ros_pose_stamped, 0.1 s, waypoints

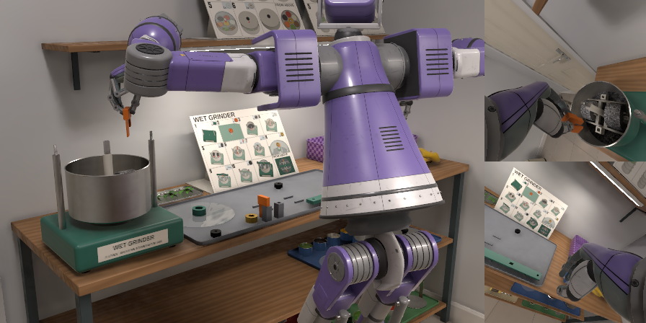R 378 -424 292, 0 0 -100, 99 15 0, 16, tips 15 31 124, 23 62 126, 7 62 125, -10 40 66. L 291 506 386, -25 9 -96, -41 -91 2, 8, tips 16 -35 124, 23 -59 126, 6 -58 126, -10 -43 56. Base. Camera -1098 742 610, 90 -36 -26, -37 -93 0
right_pose: {position: {x: 0.3779, y: -0.4236, z: 0.2921}, orientation: {x: 0.654, y: 0.757, z: -0.001, w: 0.001}}
right_gripper: {position: 0.0162}
right_thumb: {thumb_x: 0.0151, thumb_y: 0.0310, thumb_z: 0.1242}
right_index: {index_x: 0.0233, index_y: 0.0620, index_z: 0.1255}
right_middle: {middle_x: 0.0068, middle_y: 0.0624, middle_z: 0.1250}
right_ring: {ring_x: -0.0099, ring_y: 0.0403, ring_z: 0.0661}
left_pose: {position: {x: 0.2907, y: 0.5064, z: 0.3864}, orientation: {x: -0.969, y: 0.208, z: 0.134, w: 0.020}}
left_gripper: {position: 0.0084}
left_thumb: {thumb_x: 0.0156, thumb_y: -0.0348, thumb_z: 0.1242}
left_index: {index_x: 0.0230, index_y: -0.0590, index_z: 0.1255}
left_middle: {middle_x: 0.0064, middle_y: -0.0575, middle_z: 0.1260}
left_ring: {ring_x: -0.0100, ring_y: -0.0430, ring_z: 0.0558}
base: {forward: 0.0000, left: 0.0000, turn_left: 0.000}

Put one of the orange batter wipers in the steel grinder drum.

right_pose: {position: {x: 0.3779, y: -0.4235, z: 0.2921}, orientation: {x: 0.651, y: 0.759, z: 0.000, w: 0.000}}
right_thumb: {thumb_x: 0.0151, thumb_y: 0.0306, thumb_z: 0.1245}
right_index: {index_x: 0.0233, index_y: 0.0624, index_z: 0.1246}
right_middle: {middle_x: 0.0069, middle_y: 0.0619, middle_z: 0.1249}
right_ring: {ring_x: -0.0099, ring_y: 0.0403, ring_z: 0.0655}
left_pose: {position: {x: 0.2819, y: 0.5183, z: 0.3717}, orientation: {x: -0.982, y: 0.133, z: 0.135, w: 0.012}}
left_gripper: {position: 0.0000}
left_thumb: {thumb_x: 0.0174, thumb_y: -0.0573, thumb_z: 0.1156}
left_index: {index_x: 0.0217, index_y: -0.0481, index_z: 0.1217}
left_middle: {middle_x: 0.0055, middle_y: -0.0450, middle_z: 0.1201}
left_ring: {ring_x: -0.0099, ring_y: -0.0431, ring_z: 0.0559}
base: {forward: -0.0001, left: 0.0002, turn_left: 0.000}
